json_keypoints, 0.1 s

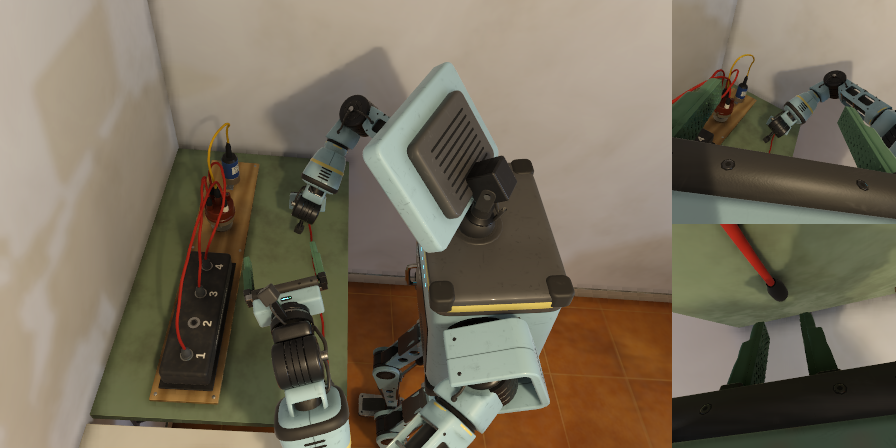R 367 -492 58, -1 -81 -59, 100 -2 1, 30. L 406 100 534, 21 -97 -7, -96 -22 19, 110. Base. Camera 359 615 1266, -5 -63 -77, -100 -2 9
{"right": {"points": [368.8, -394.6, 128.4, 341.9, -491.1, 57.7, 392.1, -492.2, 57.9]}, "left": {"points": [380.1, 216.8, 543.1, 343.5, 85.4, 547.1, 467.7, 114.3, 521.8]}, "base": [0.0, 0.0, 0.000]}

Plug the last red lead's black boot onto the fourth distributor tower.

{"right": {"points": [366.9, -401.6, 113.9, 339.8, -498.9, 44.3, 391.1, -499.8, 44.4]}, "left": {"points": [380.3, 216.9, 542.9, 343.6, 85.5, 546.9, 467.8, 114.3, 521.6]}}
